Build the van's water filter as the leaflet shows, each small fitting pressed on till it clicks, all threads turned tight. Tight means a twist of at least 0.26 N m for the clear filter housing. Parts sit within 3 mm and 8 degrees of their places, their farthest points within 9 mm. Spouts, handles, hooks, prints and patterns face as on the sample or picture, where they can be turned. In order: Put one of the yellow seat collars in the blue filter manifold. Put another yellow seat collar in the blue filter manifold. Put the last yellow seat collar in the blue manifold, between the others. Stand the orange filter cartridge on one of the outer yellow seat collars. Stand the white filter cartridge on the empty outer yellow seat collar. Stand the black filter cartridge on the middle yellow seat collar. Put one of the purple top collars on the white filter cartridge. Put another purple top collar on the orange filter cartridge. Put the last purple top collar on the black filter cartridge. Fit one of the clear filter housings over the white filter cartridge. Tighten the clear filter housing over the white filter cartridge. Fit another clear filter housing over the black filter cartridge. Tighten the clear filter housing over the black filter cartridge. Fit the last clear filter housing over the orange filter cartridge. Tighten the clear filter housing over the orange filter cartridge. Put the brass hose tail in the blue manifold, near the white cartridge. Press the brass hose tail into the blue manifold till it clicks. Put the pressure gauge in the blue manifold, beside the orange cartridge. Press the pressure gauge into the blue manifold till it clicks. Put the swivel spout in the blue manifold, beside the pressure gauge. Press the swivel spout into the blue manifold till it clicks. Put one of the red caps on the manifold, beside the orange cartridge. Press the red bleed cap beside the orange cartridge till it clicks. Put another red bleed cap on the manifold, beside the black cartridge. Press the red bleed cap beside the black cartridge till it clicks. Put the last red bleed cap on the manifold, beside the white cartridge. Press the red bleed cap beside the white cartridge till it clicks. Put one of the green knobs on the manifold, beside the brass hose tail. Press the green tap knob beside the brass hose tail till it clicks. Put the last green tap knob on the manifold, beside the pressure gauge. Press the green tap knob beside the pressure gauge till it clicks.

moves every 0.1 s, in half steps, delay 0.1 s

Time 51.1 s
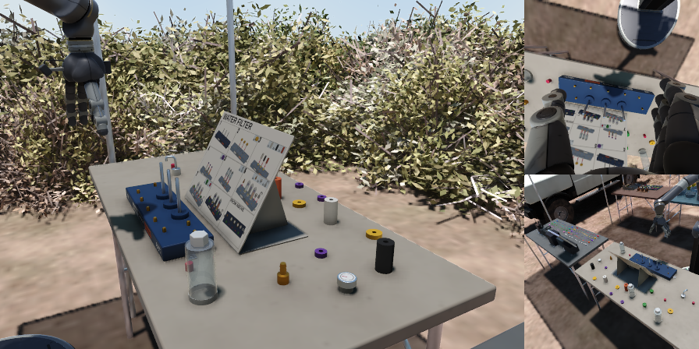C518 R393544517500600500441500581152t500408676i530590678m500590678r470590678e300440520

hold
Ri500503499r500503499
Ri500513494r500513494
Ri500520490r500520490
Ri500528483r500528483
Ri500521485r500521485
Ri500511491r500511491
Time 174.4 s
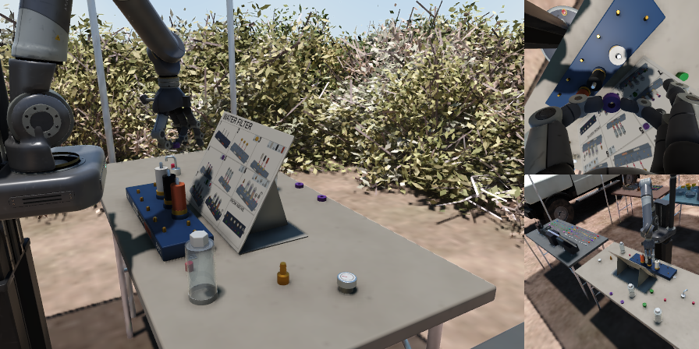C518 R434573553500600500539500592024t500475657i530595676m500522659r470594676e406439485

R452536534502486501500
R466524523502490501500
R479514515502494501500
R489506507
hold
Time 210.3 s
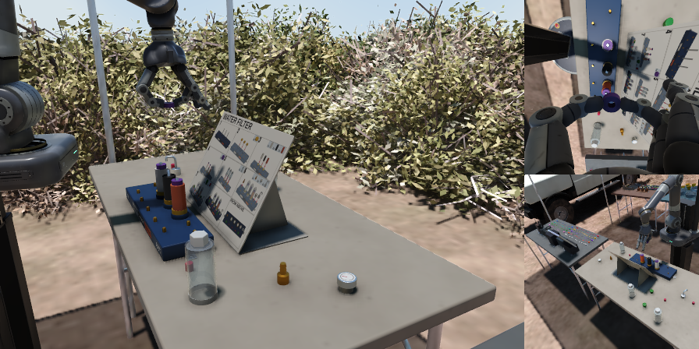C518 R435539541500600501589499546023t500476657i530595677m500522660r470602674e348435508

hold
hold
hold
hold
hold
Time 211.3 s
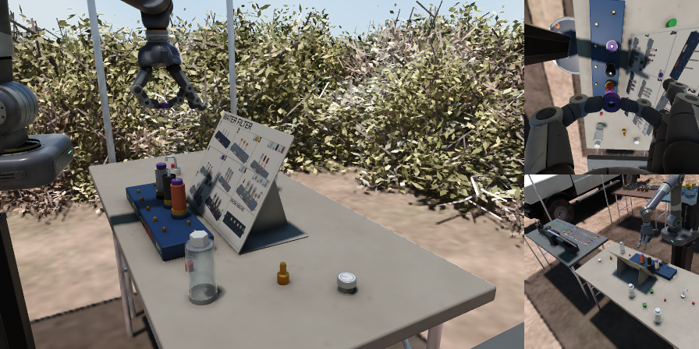C518 R434539541500600500589500546023t500475657i530595677m500522660r470602674e348435508

R496538497
R496556497
R498578500
R498592500
R498596498
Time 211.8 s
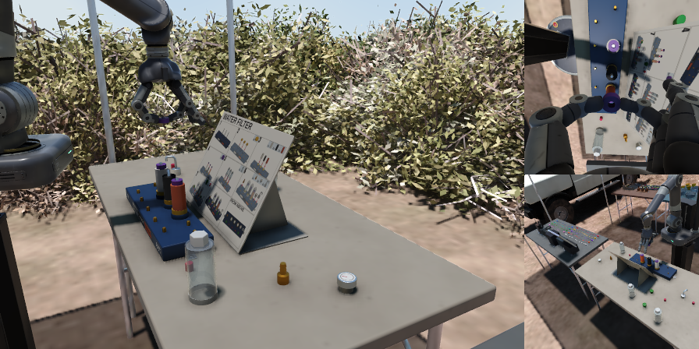C518 R434555540500600500589500546023t500475657i530595677m500522659r470602674e356436509

R498594498
R500586500
R500572500
R498552500
R500532500
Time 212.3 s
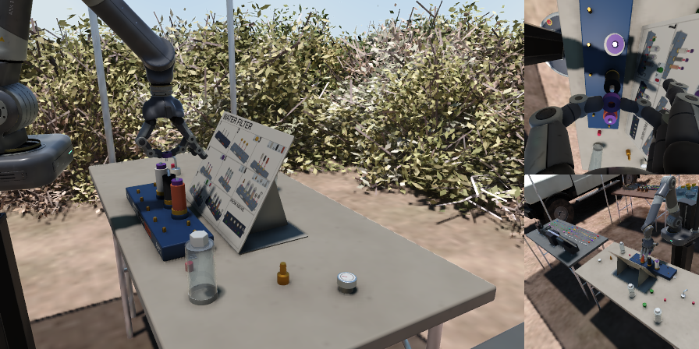C518 R434578540499600500589501546023t500475657i530595677m500522659r470602674e371439510

R500514500
hold
hold
R500508500
R500518500
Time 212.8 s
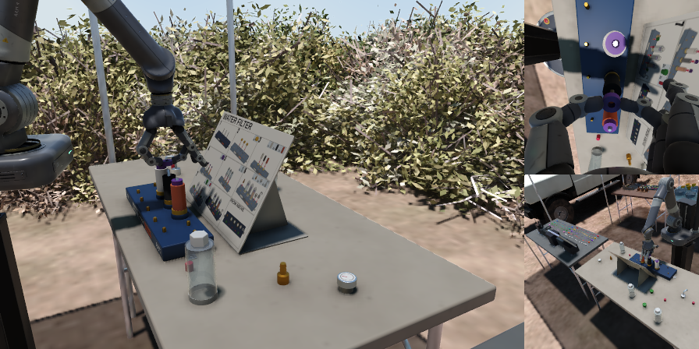C518 R434581540500600500589500546023t500475657i530595677m500522659r470602674e373440511

R500520500
R500516500
R500516500
R500518500
R500518500
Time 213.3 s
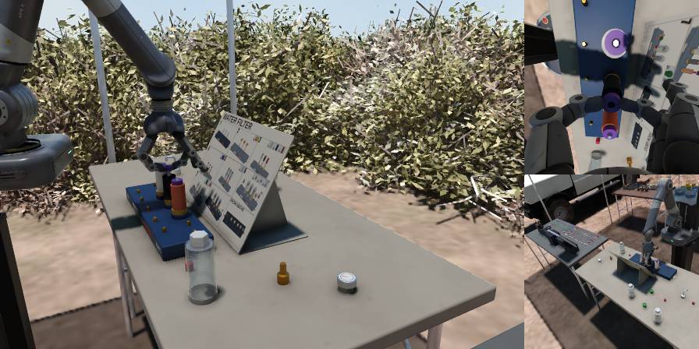C518 R434586540500600500589500546023t500475657i530595677m500522659r470602674e378441511

R500514500
R500508500
hold
hold
hold
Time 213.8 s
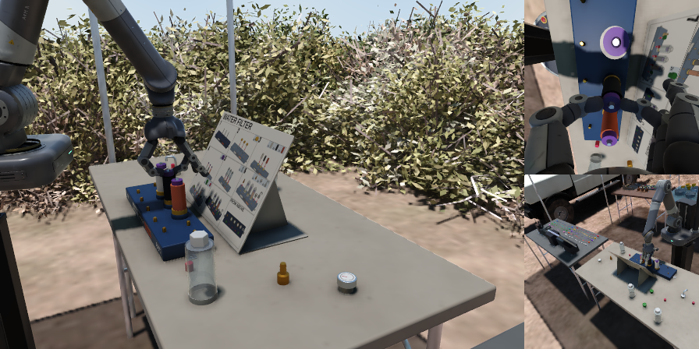C518 R434589540500600500589500546023t500475657i530595677m500522659r470602674e379442512

R500502500t500503499m500494498r500503498
Rt500499500m500499500r500501500
Rt500498500m500501500
Rt500497500m500503500r500501499
Rt500497500m500504500
Rt500495500i500509496m500505500r500507496
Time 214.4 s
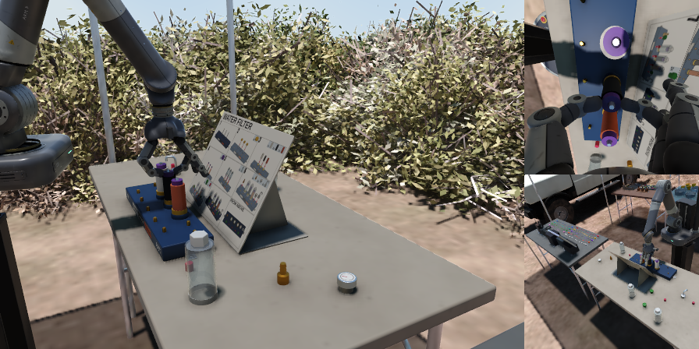C518 R434589540500600500589500546029t500472658i530595677m500525660r470601674e380442512

Rt500496500i500517491r500515490
Ri500517490r500517488
R500498500t500497500i500514490m500503500r500514490
R500488500i500512491
R502474500i500511491r500505495
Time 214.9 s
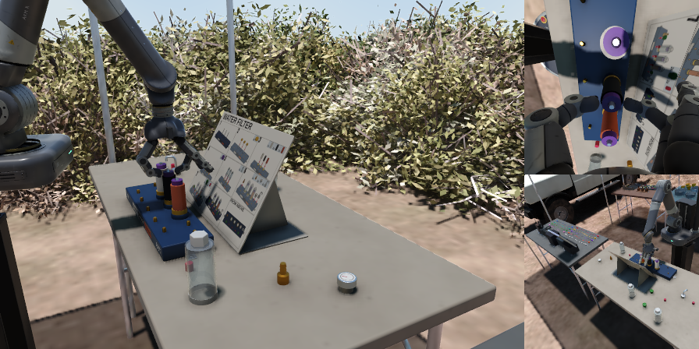C518 R434588540500600500589500546039t500468657i530616664m500530660r470620661e379442512

R507452505i500508493r500504496
R514436511500498500500i500505496r500505496
R525424519500496500500r500503497
R536416527500494502500r500504496
R544416535500492502500
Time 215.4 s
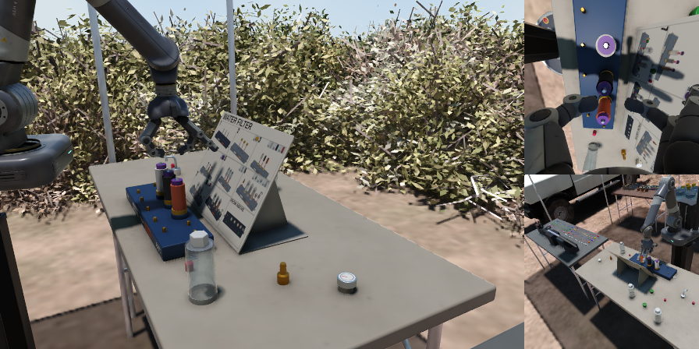C518 R439570544500600501587500549041t500467657i530625657m500531660r470623659e370439511

R550420538500490500500
R553422541500490500500
R555426543500492500500
R559438546498490500500
R564452549500488500500
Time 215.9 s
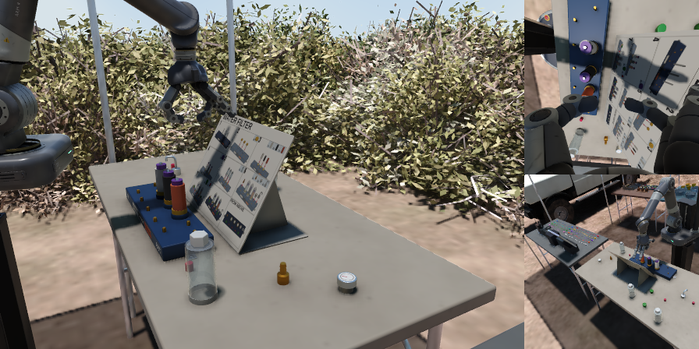C518 R454549556500600500583500556041t500467657i530625657m500531660r470625657e374440513

R569470554500488500500
R573482556500488500500
R576492559500486500500
R578498559500486500500
R578500559500486498500
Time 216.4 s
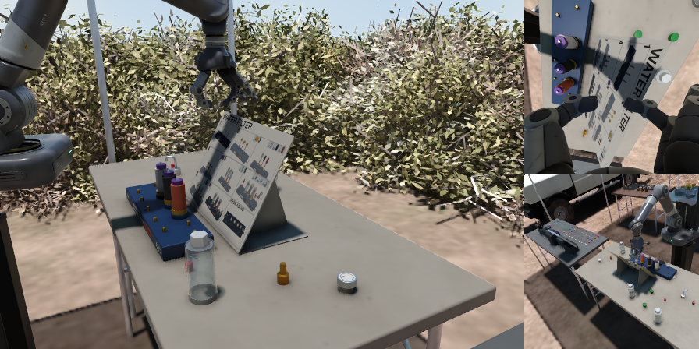C518 R474543571499600500575501566041t500467657i530625657m500531660r470625657e394450520

R578502559500486498500
R576508559502486498500
R574516559502486498500
R568532551500488498500
R559550546500490498500
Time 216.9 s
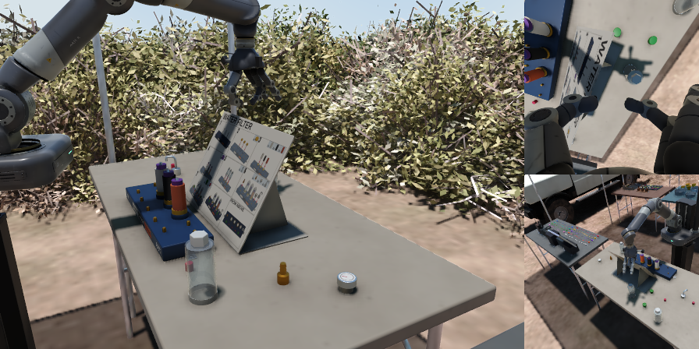C518 R495547587499600500566501575041t500467657i530625657m500531660r470625657e413469533

R550570538500492498500
R541584530500492498500
R532594524502494498500
R527596519502496498500
R523588517500496498500
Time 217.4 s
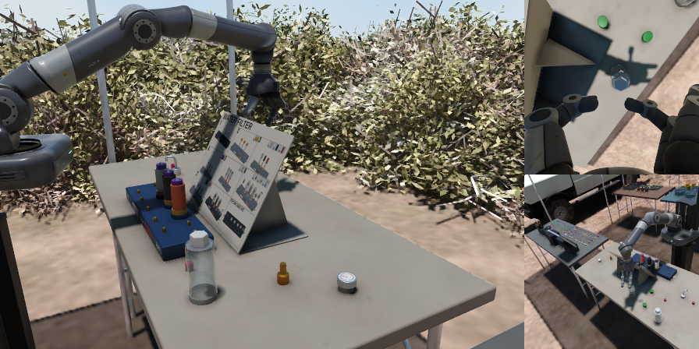C518 R505570595499600500561501580041t500467657i530625657m500531660r470625657e424490541

R519576516500496498500
R514554513
R509532506
R504514501
hold
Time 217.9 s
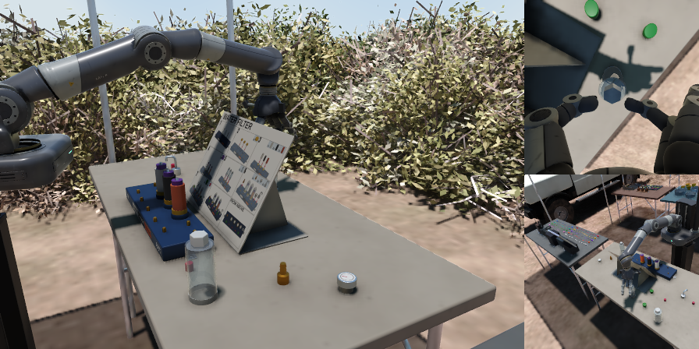C518 R508584598499600500559501581041t500467657i530625657m500531660r470625657e427500545

hold
hold
R502510498500498498500
R502522500
R500528500
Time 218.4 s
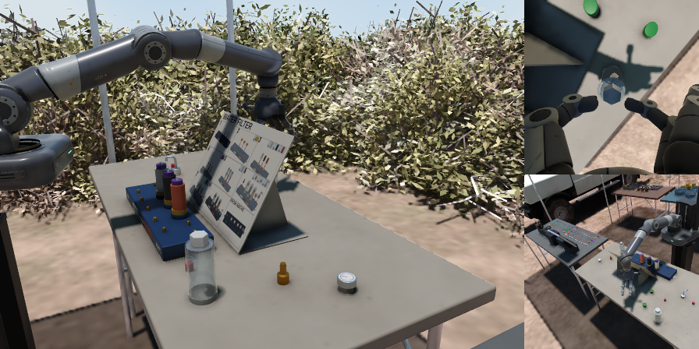C518 R509586598500600500558500581041t500467657i530625657m500531660r470625657e428500544

R500528500
R500522500
R500516500
R500510500
hold
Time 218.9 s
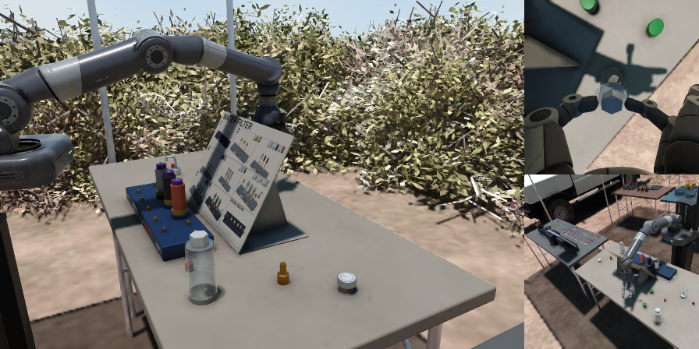C518 R509591598500600500558500581041t500467657i530625657m500531660r470625657e428502544

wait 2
Rt500509500m500492500
Rt500502500m500497499
Rt500508498i500497502m500489496r500495504
Rt500505500i500500499m500495500r500501500
Rt500508501i500501499m500500502r500501499
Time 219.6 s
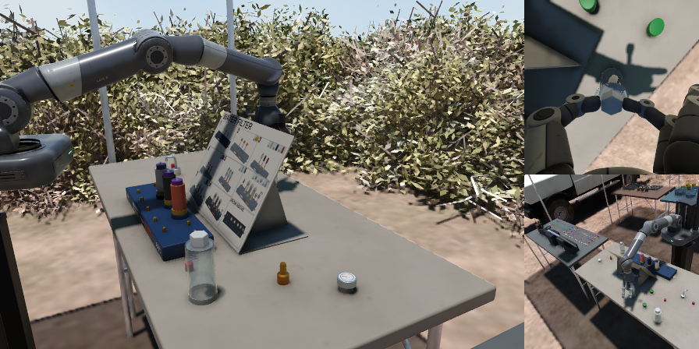C518 R509591598500600500558500581029t500472657i530623659m500524658r470622659e428502544

Rt500503498i500499501m500491497r500499501
Rt500509494i500495505m500479488r500493506
Rt500513491i500493506m500471482r500493506
R500494500i500492506m500474485r500492506
R498480500500498500500t500517492i500492506m500472485r500492506e501494492
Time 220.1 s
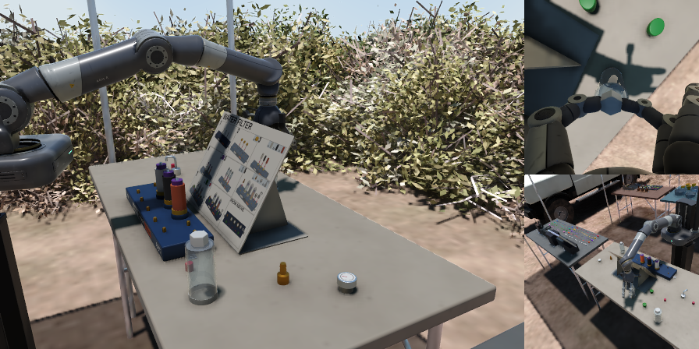C518 R509591598500600500558500581025t500474656i530619662m500523658r470618663e428502544

R494462497500496500500i500492506r500492505
R489442492500492500500i500492505r500492505
R483422493500488500500i500492505m500472484r500492505
R479408490500486500500i500492505r500492505
R478402488500486502500i500492505r500492505
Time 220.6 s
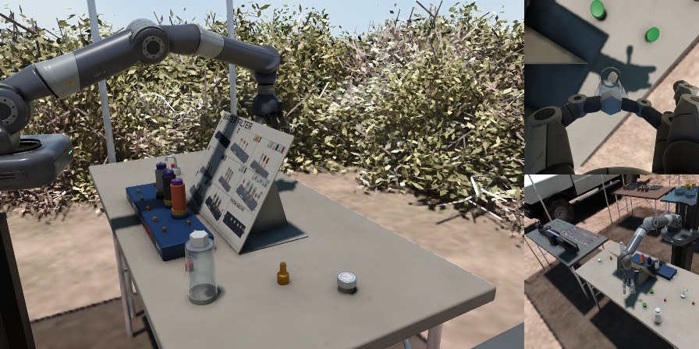C518 R506576597501600500552500585025t500474657i530606671m500522659r470606671e425490540

R478400488500484502500i500494503r500491504
R478402490500484502500
R475402491500484502500r500495502
R475402491500484500500i500497501
R476402489500484500500
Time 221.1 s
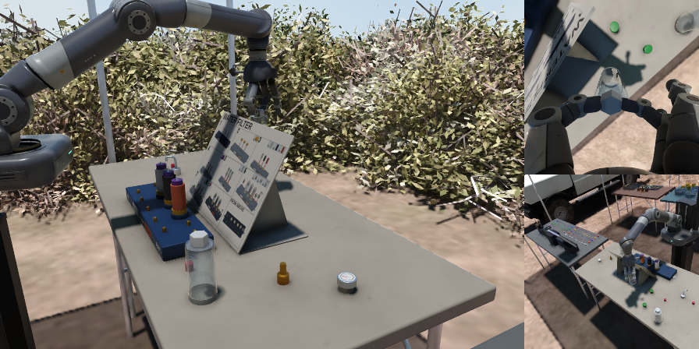C518 R500549594500600501538499592025t500474657i530599675m500522659r470595676e418476537

R476402489500484502500i500496501
R478402490498484502500
R476406489498482502500
R468412486500478502500
R461426482500474500500
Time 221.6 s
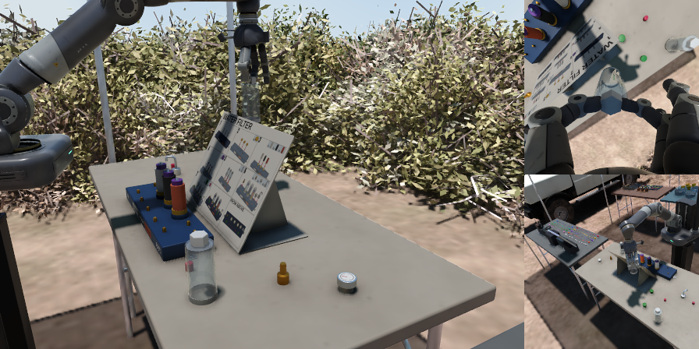C518 R493522591500600500522500598025t500474657i530594676m500522659r470595676e411468536

R453446477500468500500
R446466474500462502500
R440484473498458502500
R436502472498456502500
R434514471500456500500
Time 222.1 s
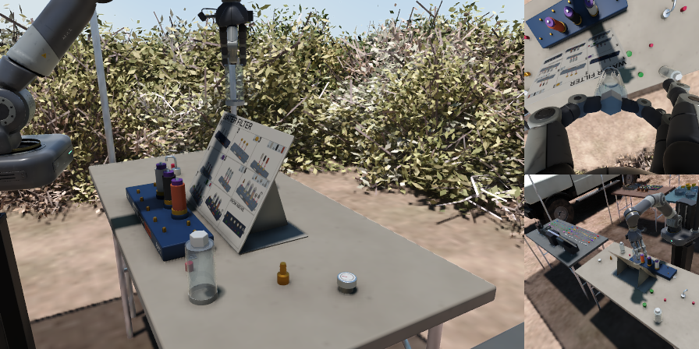C518 R478512584500600500487500599025t500474657i530594676m500522659r470595676e398453525

R436524470500456500500
R438532470500456502500
R440538474500458502500
R440542474500458502500
R440542473500458500500
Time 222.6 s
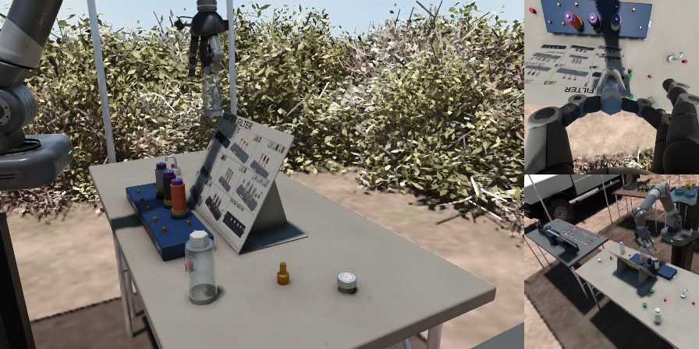C518 R461521577500600500447500585025t500474657i530594676m500522659r470594676e382443516

R440542473500460500500
R440542473500460502500
R440544473500458502500
R440544473500458500500
R440542473500458500500
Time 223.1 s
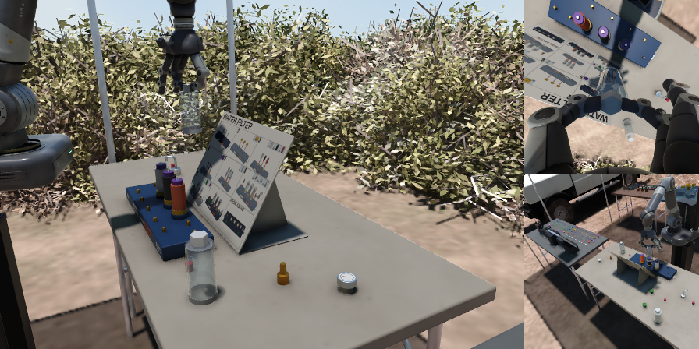C518 R444533569500600500418500557025t500474657i530594676m500522659r470594676e366438511

R440542474500458502500
R442542473500460502500
R446540474500462500500
R451536477500466500500
R463528483500474502500
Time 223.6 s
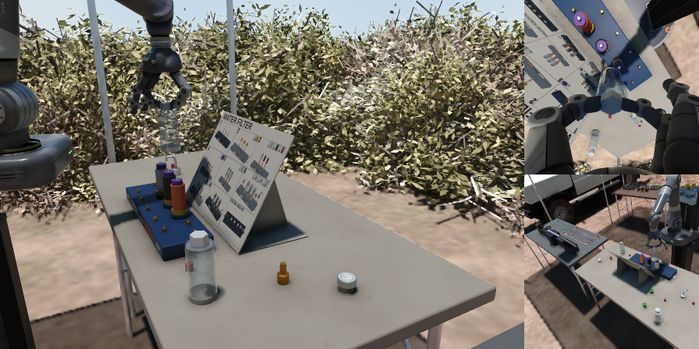C518 R428545562501600500402500521025t500474657i530594676m500522659r470594676e353436511

R476518489500482502500
R487510493500490500500
Rt500517492m500472482
hold
hold
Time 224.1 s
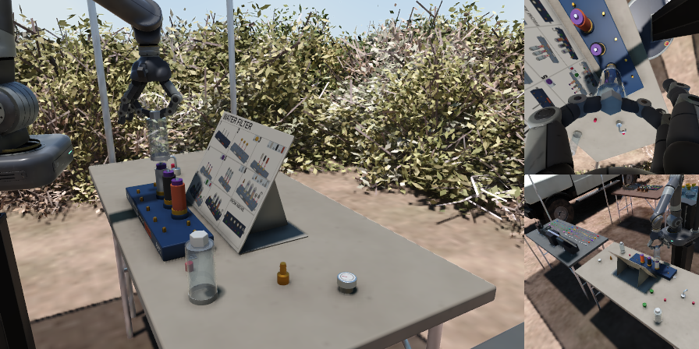C518 R423549560500600500400500509025t500474657i530594676m500522659r470594676e350436511

hold
R498510500
R498520502
R500532502
R500542500
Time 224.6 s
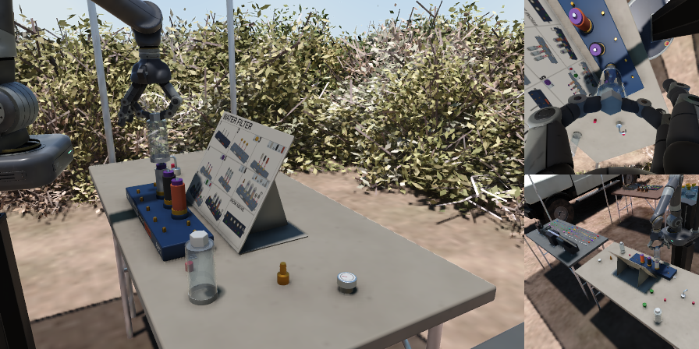C518 R423552560500600500400500510025t500474657i530594676m500522659r470594676e352436511

R500552500
R500558500
R498558500
R500554500
R500548500
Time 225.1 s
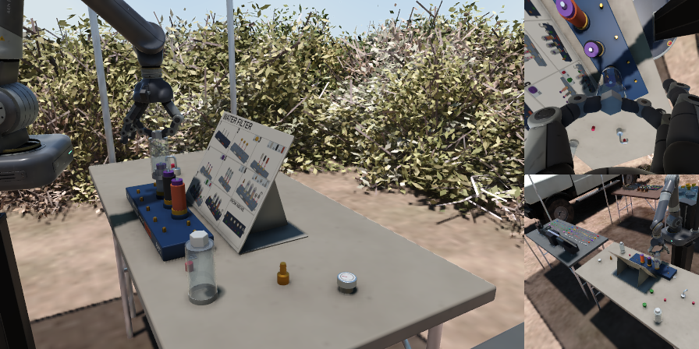C518 R423567560500600500400500509025t500474657i530594676m500522659r470594676e364437511

R500542500e539508497
R498534500
R498526498
R500518500
R502512500
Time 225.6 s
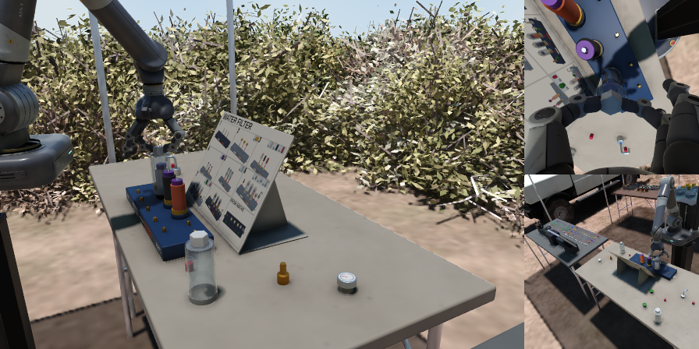C518 R423577560500600500400500510025t500474657i530594676m500522659r470594676e372439511

R500510500
R498508500
R498506502
hold
hold
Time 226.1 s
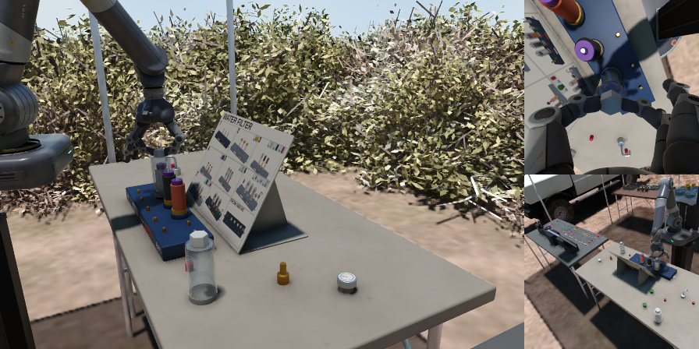C518 R424579560500600500400500510025t500474657i530594676m500522659r470594676e373440511

R498504502
R498502502500506500500
R498502502500542500500
R498502502498580500500
R498502500498598500500
R498502500500600500500
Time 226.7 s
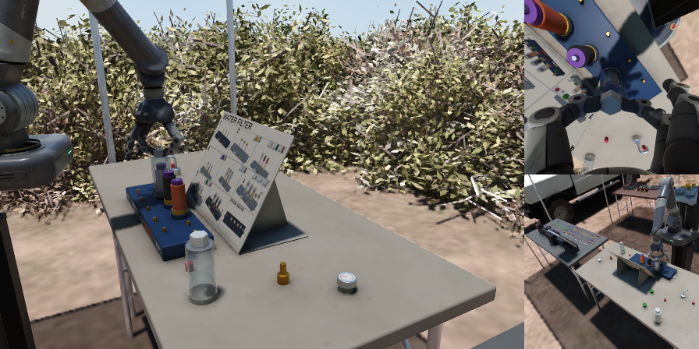C518 R424579560500600500412500548025t500474657i530594676m500522659r470594676e372439513

R498502500500600500500
R498502498500602500500
R498502498500602500500
R498502498500600502500
R498502498500600502500
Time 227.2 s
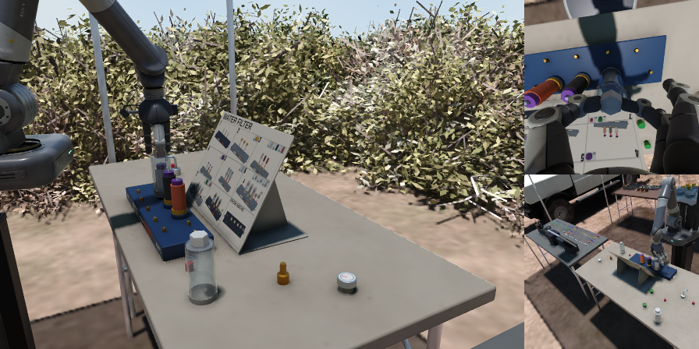C518 R424579560500600501489499599025t500474657i530594676m500522659r470594676e371439515

R496502497498602500500
R496502497498602500500
R496502497500602502500
R496502497500600502500
R496502499500600500500
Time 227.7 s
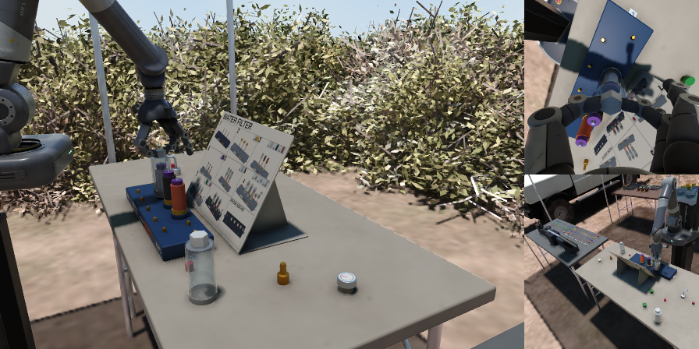C518 R424579560500600500575500566025t500474657i530594676m500522659r470594676e370439517

R496502499500600500500
R496502499500602502500
R496502499500602502500
R496502499500600500500
R496502499500600500500
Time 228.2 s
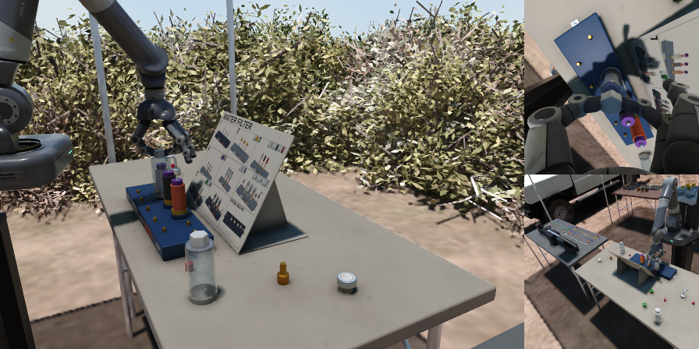C518 R424579560500600500597500476025t500474657i530594676m500522659r470594676e368439519

R496502499500602500500
R496502501500602502500
R496502501500600502500
R498502502500600500500
R498502502500600500500
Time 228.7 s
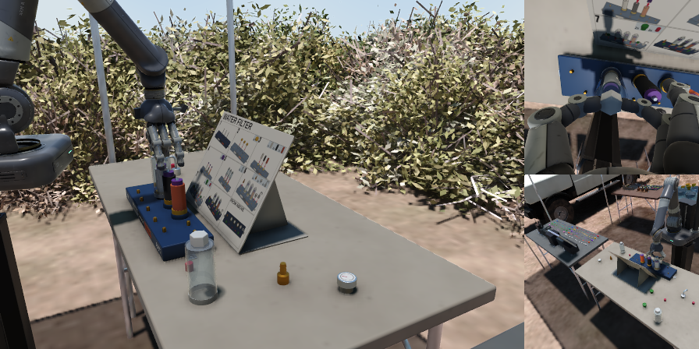C518 R424579559500600500536500407025t500474657i530594676m500522659r470594676e367439520

R498502502500600500500
R498502502500602500500
R498502502500600500500
R498502502500570500500
R500502500500528500500
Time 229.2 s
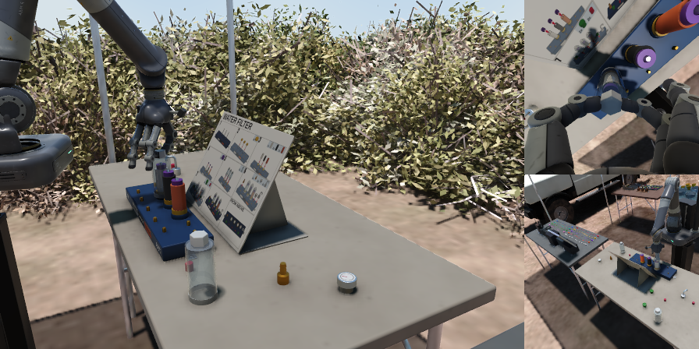C518 R424579559500600500448500415025t500474657i530594676m500522659r470594676e366439522

R500502500500506500500
hold
Rt500515494m500474485
Rt500507497m500487494
R500500502t500499500m500499500
Rt500498500m500501500
Rt500497500m500502500
R498500500t500496500m500503500
Rt500494501i500511495m500506500r500511494
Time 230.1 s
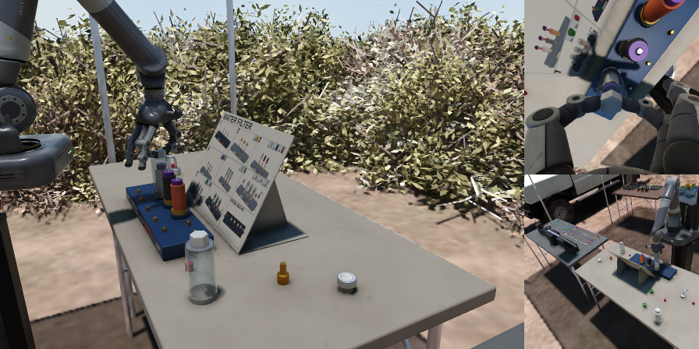C518 R424579560500600500442500418031t500471657i530594676m500525659r470594676e366439522

R500498500500470500500i500520489m500506501r500520489
R500500500500428500500t500498501i500517490r500520488
R500500500500408500500i500515490r500518488
R500500500500404500500i500511492r500512491
R500498500502402500500i500509494
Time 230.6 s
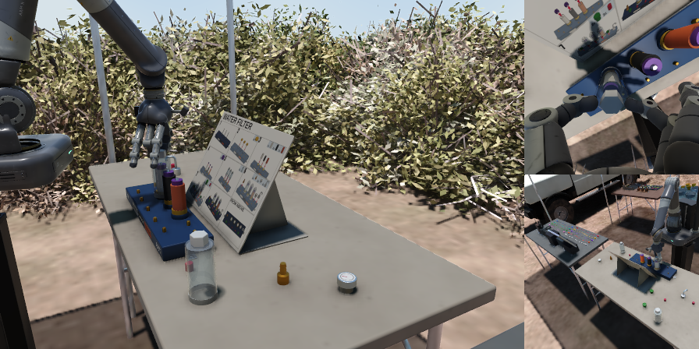C518 R424579560500600500502500400041t500467658i530618662m500531660r470621660e367439521

R500498500502402500500i500507495r500504497
R500498498500402500500
R500498498500402500500
R500498500500402500500i500501499r500501499
R500498500500402500500
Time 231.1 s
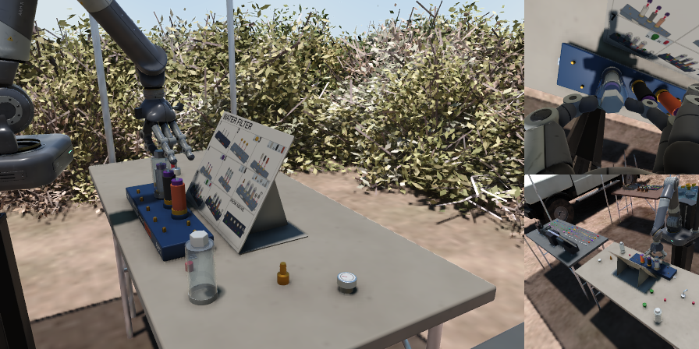C518 R424579560500600500583500444041t500467658i530623658m500531660r470623659e367439519

R500500500500402500500
R500500500500402500500
R500500500500402500500
R500498500500402500500
R500498498500404500500
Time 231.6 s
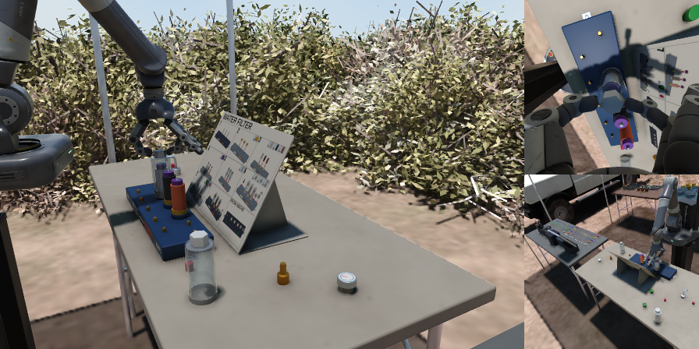C518 R424579560500600500594500535041t500467658i530623658m500531660r470623658e368439518

R500500498500402500500
R500500500500402502500
R500500500500402502500
R500500500500402500500
R500500500500402500500
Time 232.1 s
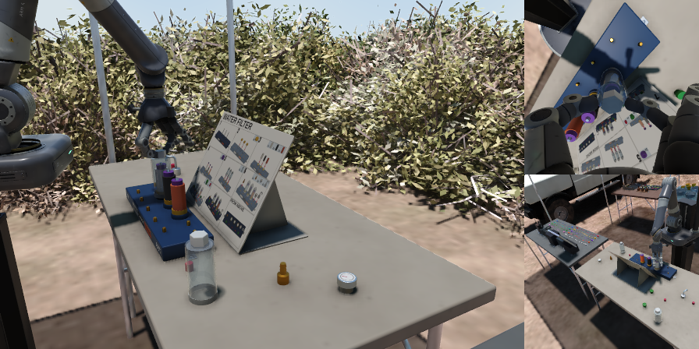C518 R424579560500600500527500596041t500467658i530623658m500531660r470623658e370439516

R500500500500402500500
R500500500500404500500
R500500500500404500500
R500500500500402500500
R500500500500402500500
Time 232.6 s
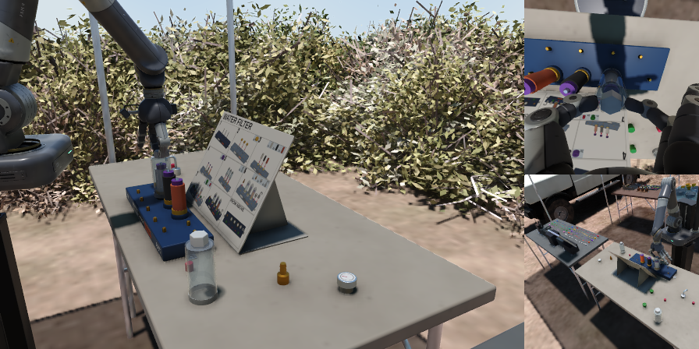C518 R423579560500600500437500578041t500467658i530623658m500531660r470623658e371439514

R500500500500402500500
R500502498500402500500
R500502498500412500500
R500500500500448500500
hold
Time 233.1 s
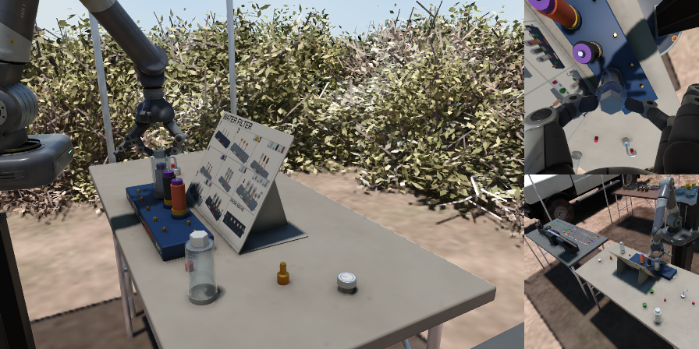C518 R424579559500600500400500510041t500467658i530623658m500531660r470623658e372439512

R500500500
hold
Rt500506500m500495500
R500502500t500512500m500488500
Rt500505498i500500499m500492497r500500499
R500502500t500498500i500501498m500498500r500501498
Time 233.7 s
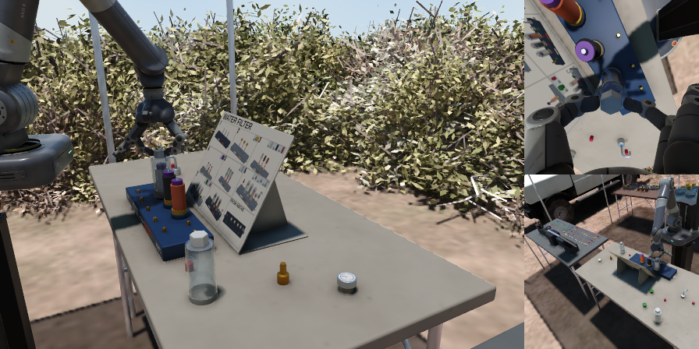C518 R424579560501600500400501509028t500473658i530623658m500524660r470623658e373439512

Rt500502498i500501499m500492497r500501499
Rt500510495i500500499m500481491r500499500
R500500500500510500500t500517491i500497503m500473484r500497503
R500500500500546500500t500517491i500494505m500474484r500494505
R500498500500582500500t500518491i500494505m500472484r500494504
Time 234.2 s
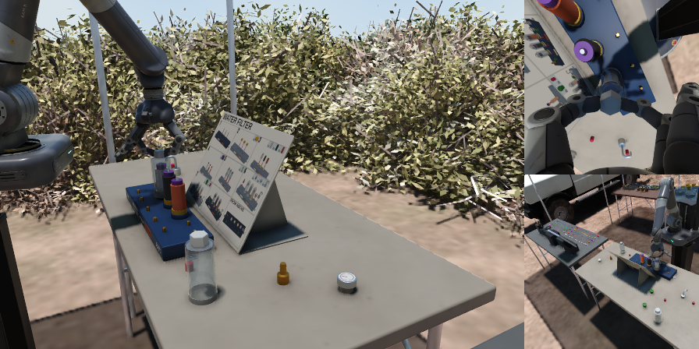C518 R423579560500600500402500517025t500473657i530617664m500522659r470616664e373440513

R500498500500598500500t500518492i500494505m500472485r500494504
R500498498500600500500i500495503r500495503
R500500498500600500500i500496502m500472484r500493504
R500500498500600500500m500472484r500493504
R498500498500598500500r500493504
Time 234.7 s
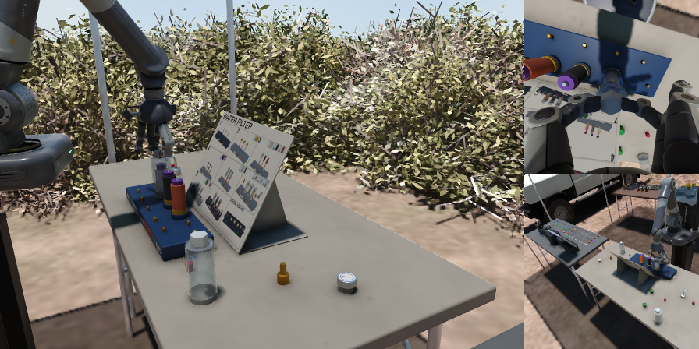C518 R424579560500600500455500589025t500474657i530604673m500522659r470606671e371439515

R498500498500598500500t500516492m500473485r500493504
R498500498498600500500
R498500498498600500500
R498500498500600500500
R498500498500600500500
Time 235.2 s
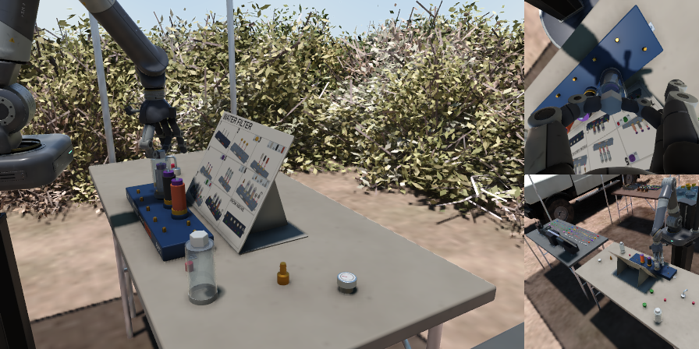C518 R424579560500600500548500588025t500474657i530602674m500522659r470599675e370439517

R496500497498598500500
R496500497498598502500
R496500497500598502500
R496500497500600500500
R496500499500600500500
